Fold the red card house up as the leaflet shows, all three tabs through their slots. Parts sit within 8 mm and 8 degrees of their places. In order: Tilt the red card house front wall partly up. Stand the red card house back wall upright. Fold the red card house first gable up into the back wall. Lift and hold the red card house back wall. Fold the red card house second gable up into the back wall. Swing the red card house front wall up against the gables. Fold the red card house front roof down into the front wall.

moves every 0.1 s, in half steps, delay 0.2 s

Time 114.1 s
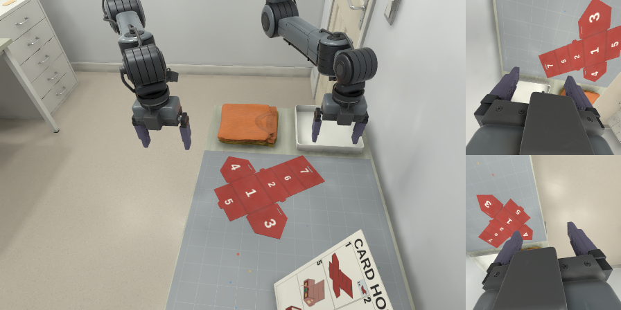C547 R453624379500600500401500511094e420576463 L562637392500600500401500511094e531590477

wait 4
R498506513500496500460 L500500500500500500460
R496512532500492500460 L500500500500500500460
R492522558500486500464 L499500502500500500460
R489528579500478500500e472542569 L500500500500500500460
R487534592500474500500 L500500500500500500466
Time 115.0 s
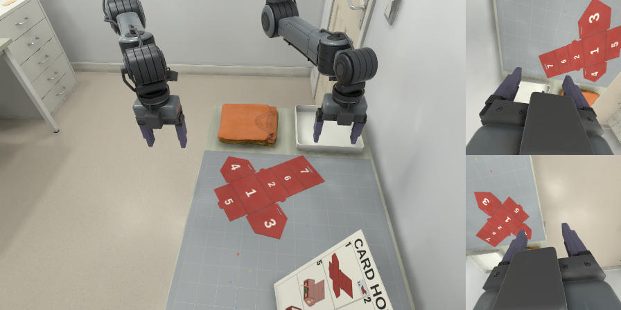C547 R453626383500600500400500507058e418581469 L562637392500600500401500511071e530590477

R488534598500474500500
R488534598502474501500
R488536598502474501500
R486536597500474500500
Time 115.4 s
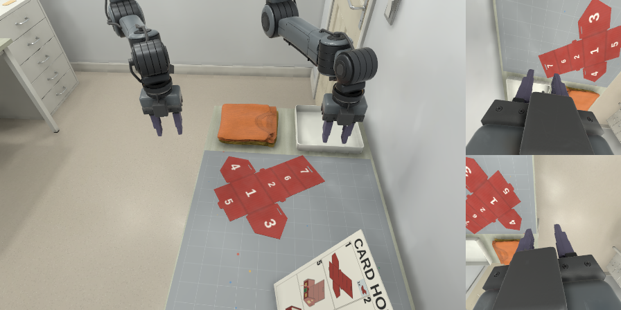C547 R450633404500600499401500487044e411589488 L562637392500600500401500511030e531590477

R486536597501474498500
R488534598503474500500
R489534596500474500500
R486536597500474500500
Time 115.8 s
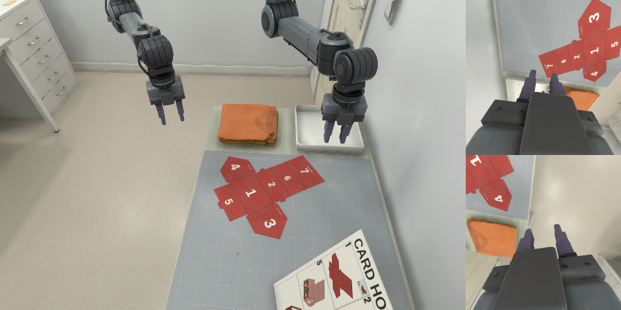C547 R447641425500600500405500468044e403592507 L562637392500600500401500511030e531590477

R486536597500474500500
R487534595500474500500
R486534597502474501500 L500500500
R486536597502476501500
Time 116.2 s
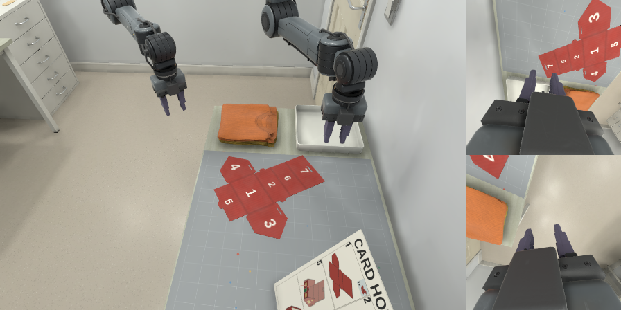C547 R445648447500600500414500449044e392590523 L562637392500600500401500511030e531590477

R486536597501476498500
R486534597501474498500
R488534598500474500500
R488534591500476500500
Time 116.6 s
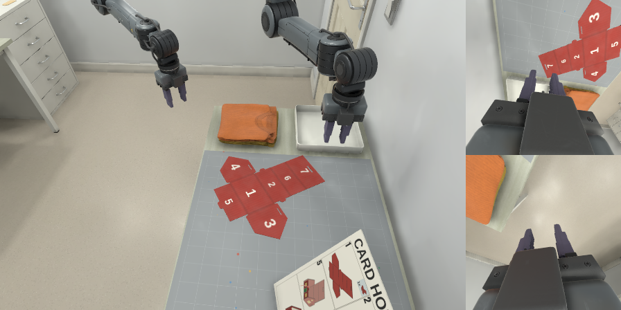C547 R442656468500600500425500434044e377585532 L562637392500600500401500511030e530590477

R488530583500476500500
R491522566500482500500
R495514541500490500500
R499508519
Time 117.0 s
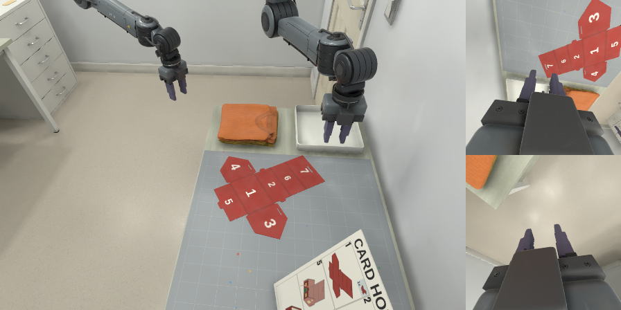C547 R439663488500600500439500421044e362580528 L562637392500600500401500511030e531590477

R501502506501498498500
hold
R500500500
hold
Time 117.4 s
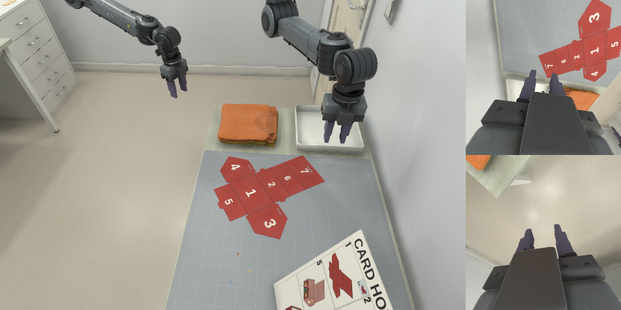C547 R439664491500600500441500419044e361579528 L562637392500600500401500511030e530590477

L501498496498500499500
L502496487496500495500
L503490472490500490500
L502486460483502485500
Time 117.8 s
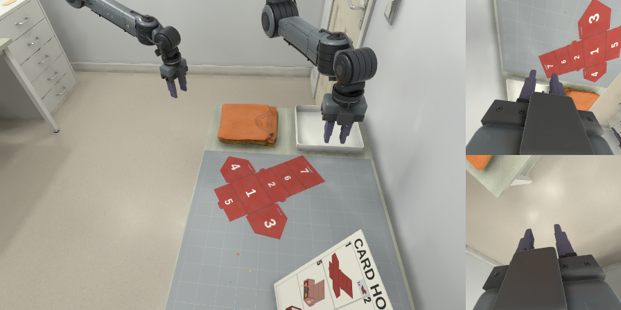C547 R439664491500600500441500419044e361579528 L562636391502600499401502511030e531590477

L497480446479502482500
L490476436474504481500
L477472426469506482500
L460472423463510486500e541492505
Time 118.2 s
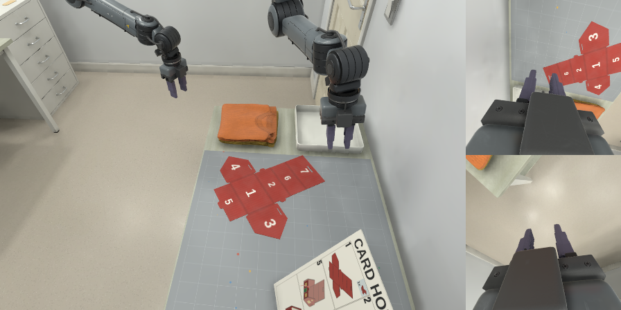C547 R439664491500600500441500419044e361579528 L561632380514598483402516511030e537589477

L438472425460514490500e550490507
L415474433459520495500e554488507
L394478445460530500500e557486507
L378482460462538504500e561480505
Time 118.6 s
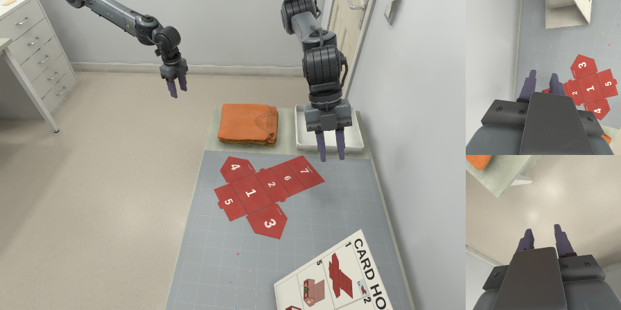C547 R439664491500600500441500419044e361579528 L548626364519587455405529515030e548587478

L369490483468546506500e564474500
L359502513475552511500e567470500
L351518544484556518500e567466497
L343530576494562525500e560462489
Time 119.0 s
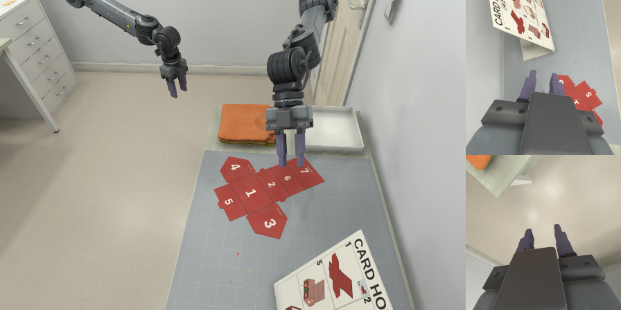C547 R439664491500600500441500419044e361579528 L520624360497574432412530538030e562582478

L341534602504564532500e551462481
L352532624516562536500e541466475
L375530644527560537500e532468474
L405526656537554534500e527468473
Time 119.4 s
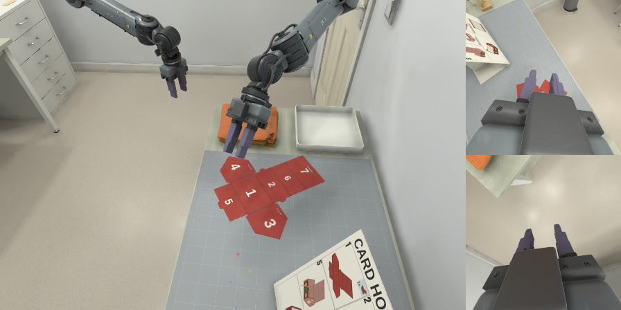C547 R439664491500600500441500419044e361579528 L487631381452569445433512573030e573574474

L437524660543548529500e526470475
L464518660547542524500e524472478
L488510652549536518500e521474481
L503504638547530514500e517476483
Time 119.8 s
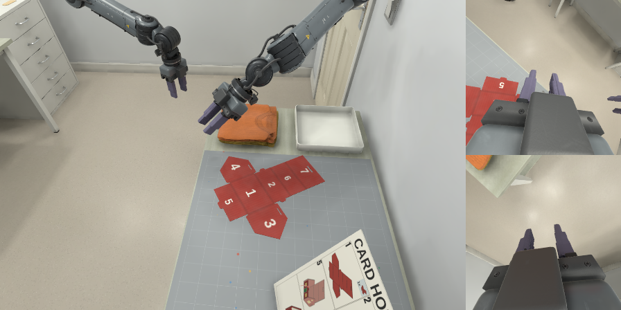C547 R439664491500600500441500419044e361579528 L472636415425565488464474590030e578568469

L513498621545526510500e513478485
L518494600540520507500e511482488
L519492579532516504500e509486492
L517492557525512503500e508490493
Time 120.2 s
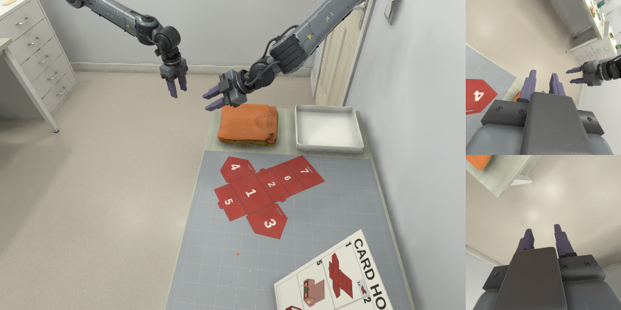C547 R439664491500600500441500419044e361579528 L474636442421556523483444581030e582563467

L513494537516508502500e505494494
L507496518509504502500
hold
hold
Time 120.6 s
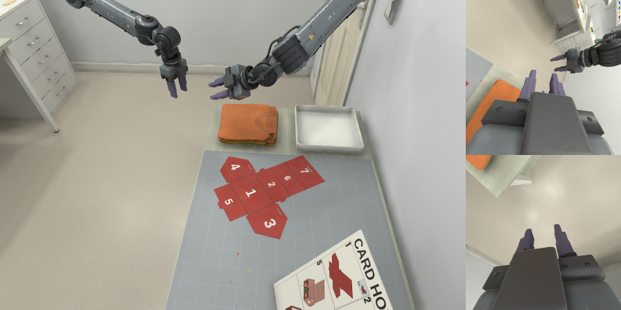C547 R439664491500600500441500419044e361580528 L477635451422551535489433574030e583561466

hold
hold
B501500502
B505498507
B511496516
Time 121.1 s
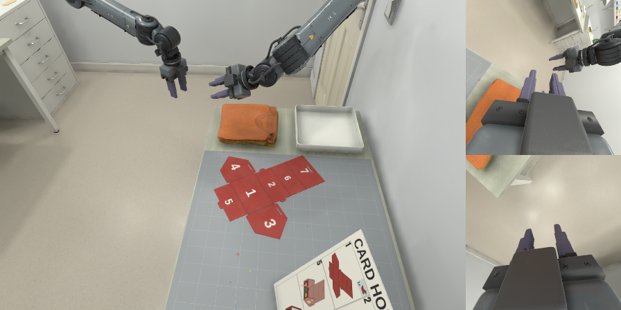C547 R439664491500600500442500419044e361580527 L477635451422551535489433573030e583561466

B517494526
B524492535
B529491543
B534489550
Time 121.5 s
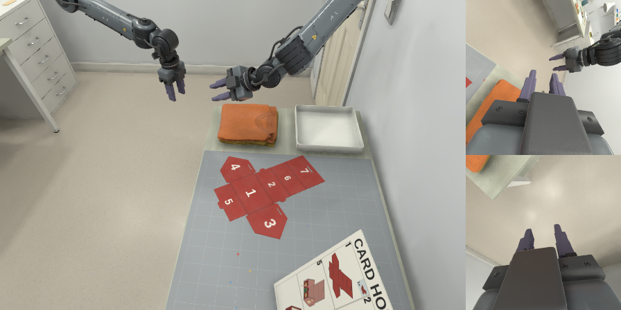C547 R438664483500600500448500415044e357580513 L478635446419551529484433572030e583561468

B539488557
B543487563
B547486569
B550486573
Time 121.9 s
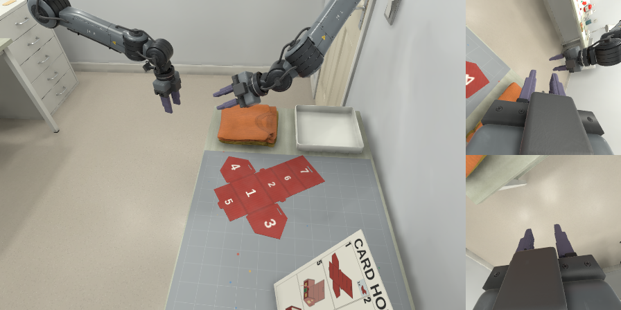C547 R436664462500600500463500407044e352580478 L483635432415551515471433569030e582561473

B552485577
B554485579
B555485580
B555485581
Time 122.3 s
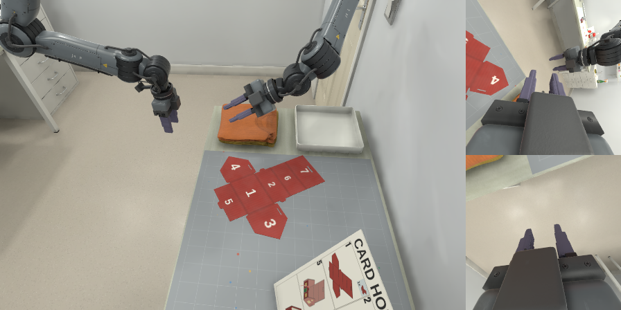C547 R441664435500600500485500401044e355580431 L493635417414551495456433560030e580561479

B554485580
B552485577
B550485575
B548486571
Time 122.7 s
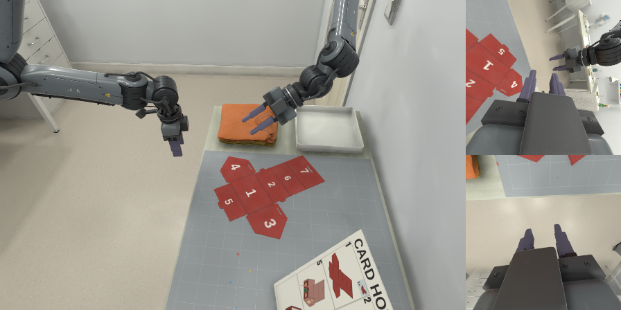C547 R452664408500600500510500400044e370580384 L507635403418551474443433548030e577561485

B545487566
B541488560
B536489554
R499500502 B531490546
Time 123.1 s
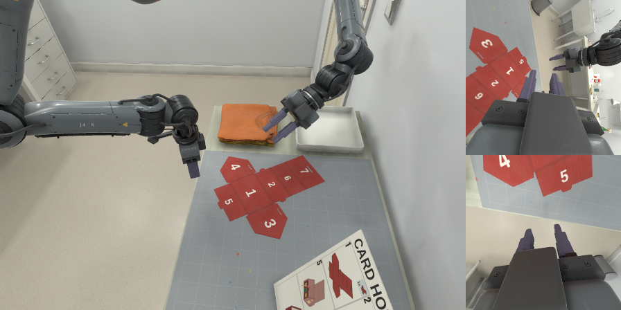C547 R467664388500600500530500405044e391580347 L521635394425551458434433535030e573561489

B526491538
B520493530
B514495521
B508497512
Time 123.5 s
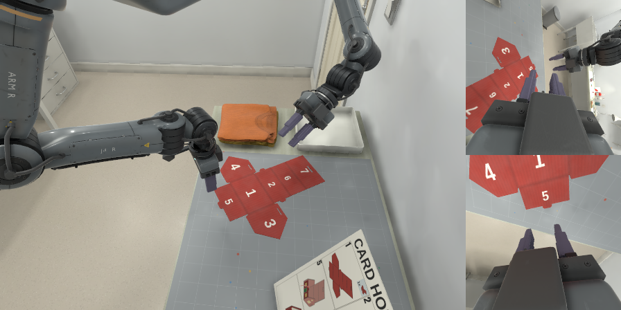C547 R477664377500600500541500409044e407580328 L531635391431551449431433527030e570561491

hold
hold
hold
hold
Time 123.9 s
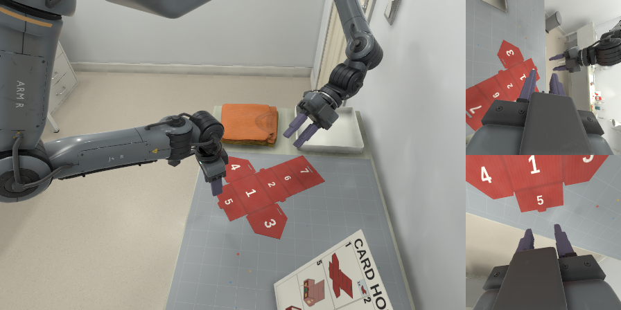C547 R478664376500600500543500410044e409580325 L532635390432551448430433525030e569561491

hold
hold
R500510500 L497498498
R498524499 L495496494501502498500
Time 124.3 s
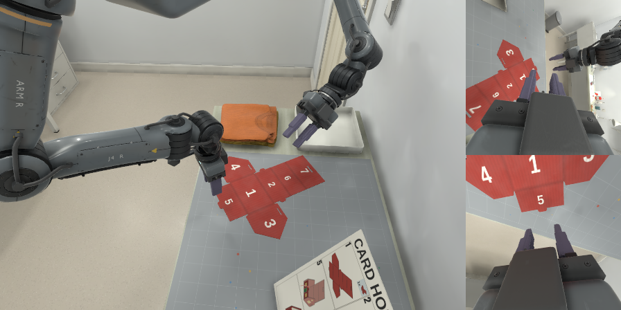C547 R478664376500600500543500410044e409580325 L532635390432551448430433525030e569561491

R497544498
R498560496500502500500 L498498496
R498574496
R498578496 L498500499
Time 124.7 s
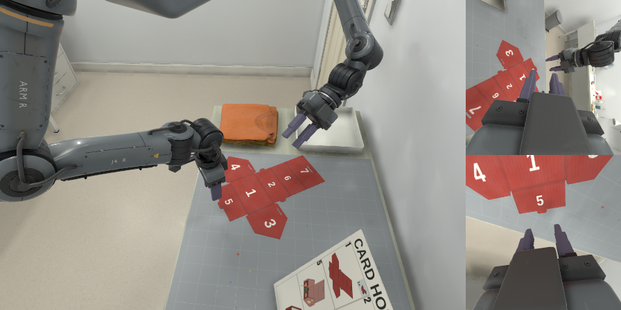C547 R478673376500600500543500410044e411581327 L531635389432552449430433526030e570562490

R498568499
R497552500
R498534499
R501520498
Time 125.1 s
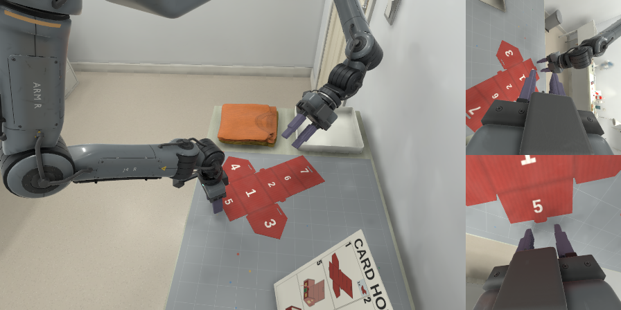C547 R477688375500600500543500410044e416584330 L531635389432552449430433526030e570562490

R501510498
R500506500
hold
hold
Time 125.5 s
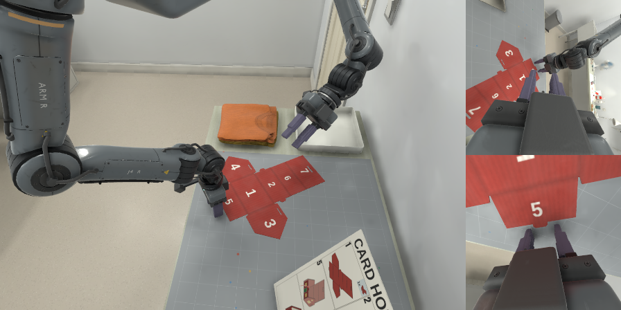C547 R478691375500600500543500409044e417585331 L531635389432552449430433526030e570562490

R500502503
R502498504
R506498505
R509500504
R509500504
R508500503
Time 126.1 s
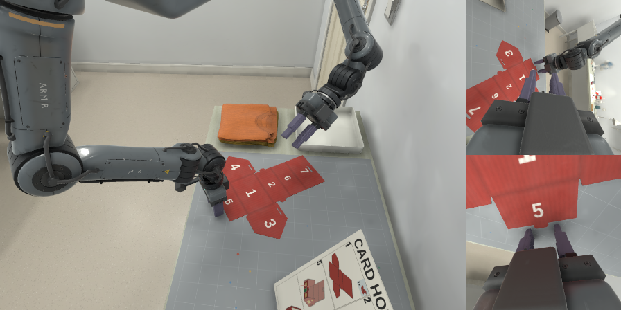C547 R479691376500600500543500410044e418585332 L531635389432552449430433526030e570562490

R503502502
hold
R500502500
R500502500500500500492
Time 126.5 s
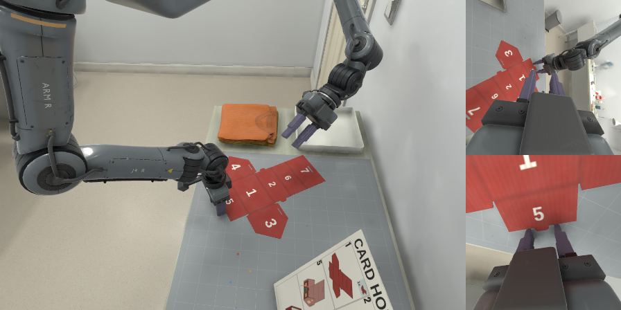C547 R480691376500600500543500409044e419586333 L531635389432552449430433526030e570562490

hold
hold
hold
R499502502500500500492
hold
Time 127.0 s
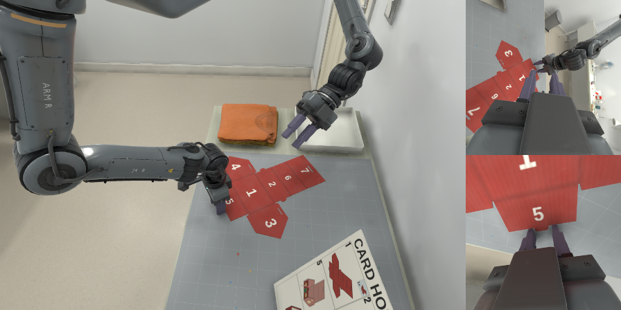C547 R480691376500600500543500409036e419586333 L531635389432552449430433526030e570562490

R500502500500500500492
hold
R500502500500500500492
R500500500498500506500
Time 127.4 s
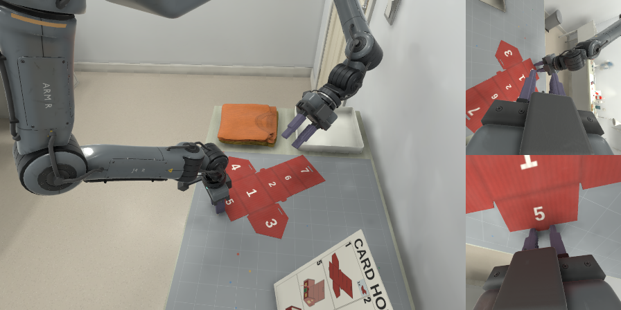C547 R480691376500600500543500410027e419586333 L531635389432552449430433526030e570562490

R500496500495500511514
R500496500
hold
hold
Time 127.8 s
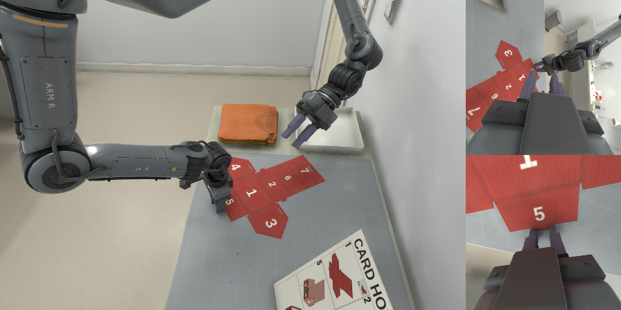C547 R480691376495600498543500410026e420586334 L531635389432552449430433526030e570562490

hold
hold
hold
R500504500504500495500
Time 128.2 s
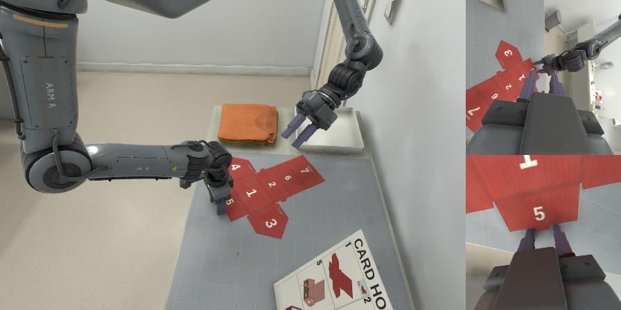C547 R480691376495600498543500410040e420586334 L531635389432552449430433526030e570562490

R500506500505500489492
hold
hold
R500502500
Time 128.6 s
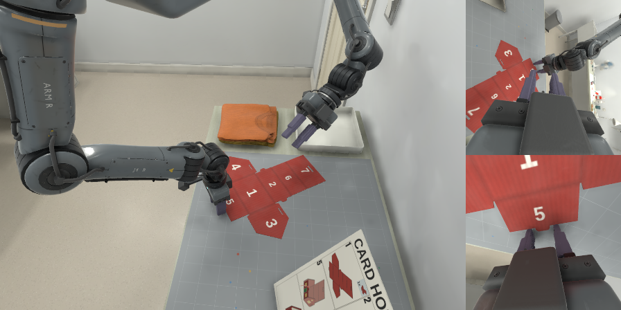C547 R480691376500600500543500410040e419586332 L531635389432552449430433526030e570562490

R500502500500500500492
hold
R500502500500500500492
hold
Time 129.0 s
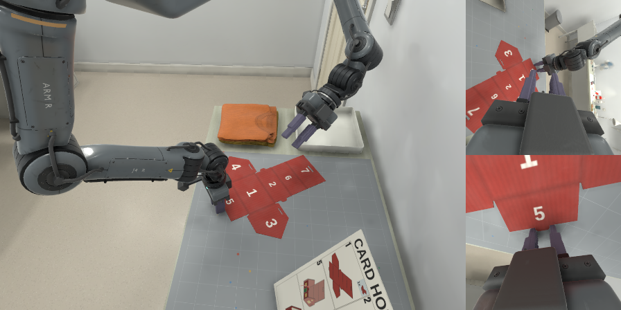C547 R480691376500600500543500410027e419586333 L531635389432552449430433526030e570562490

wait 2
R497500498500506500500
R494498495500510500500
R486498492500516500500
R482498491501522498500
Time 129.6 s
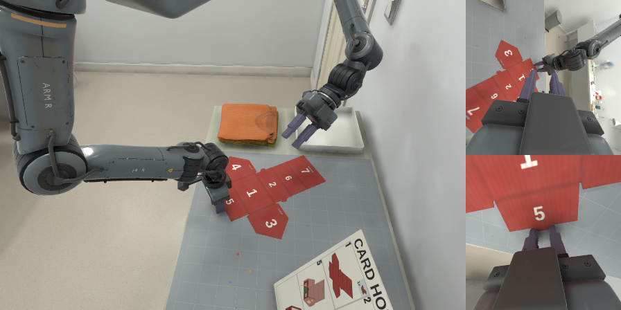C547 R479691376500600500540500408026e418585333 L531635389432552449430433526030e570562490

R482498491502528494500
R483498493502530491500
R484498491502528487500
R489496492503528480500
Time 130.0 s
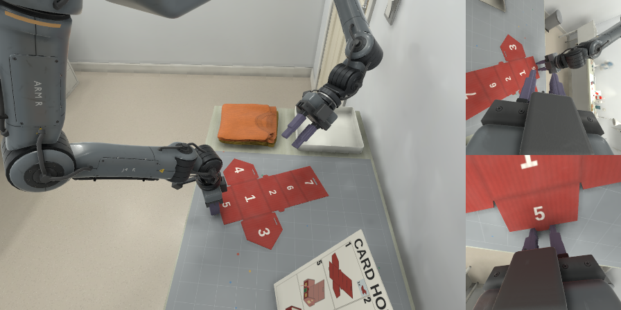C547 R476691374503600501523500403026e412583333 L531635389432552449430433526030e570562490

R489496492502526477500
R492496494502524474500
R495496494500524473500
R498496493497524473500e481490506
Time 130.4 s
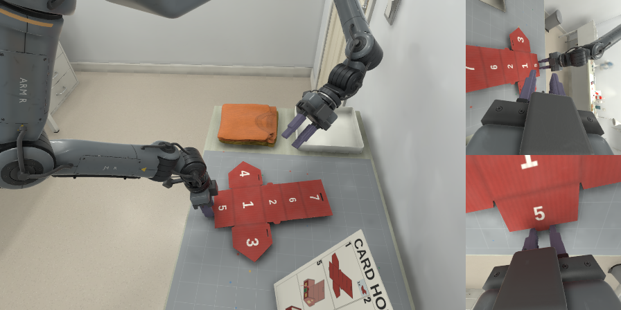C547 R473690373518598501502500400026e405579332 L531635389432552449430433526030e570562490

R500496493496524475500
R500496493496524475500
R502496494495524474500
R502496494495524474500 L497504498
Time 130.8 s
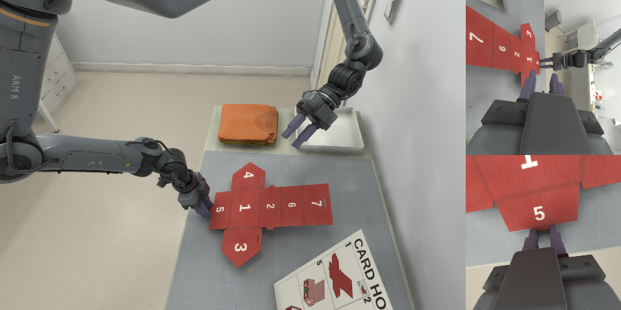C547 R473689371536593494484500401026e401578335 L531635389432552449430433526030e570562490

R505496494493520472500 L481516486
R505494494491516471500 L462528470
R501494496489508472500 L451536462
R500496500490504473500 L452536464
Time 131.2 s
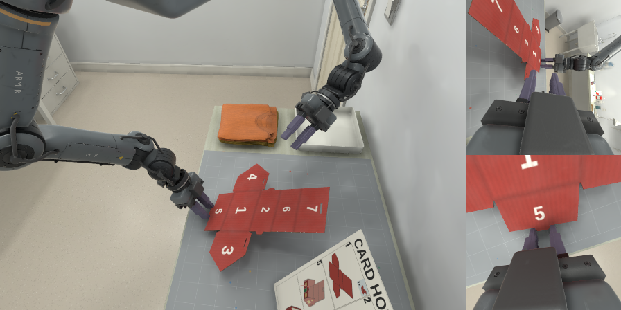C547 R474688369553583483468501405026e400578343 L528637387432552449430433526030e568565487

R500498500492502477500 L461528472
R501498498493500482500 L473520480
R503498500495500489500 L484514488
R502498501498500493500 L492508494
